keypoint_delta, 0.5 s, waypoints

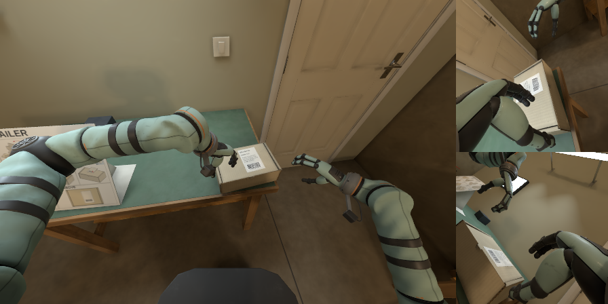R 237 414 287, -52 71 48, -52 -71 48, 60, tips 13 3 104, 18 75 105, 4 76 105. L -15 380 273, -8 99 -7, -77 -10 -63, 60, tips 13 -3 105, 18 -75 105, 4 -76 105. Base. Head 0 40. Camera 557, 0 74 67, 100 0 0

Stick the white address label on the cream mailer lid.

R500501499500502497495495500t500500500i500500500m500500500 L500500500496500497503501503t500500500i500500500m500499500 B500500500 E496500
